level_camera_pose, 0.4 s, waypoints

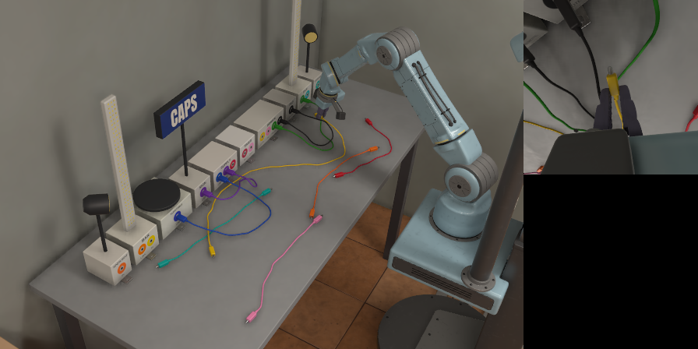R 213 1226 1799, -16 97 17, 74 0 67, 11. Base. Camera 1286, 1 64 77, 100 -1 0
R553807700484597517574500567011 B500500500

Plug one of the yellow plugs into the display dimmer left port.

R527804670479597513555501584000
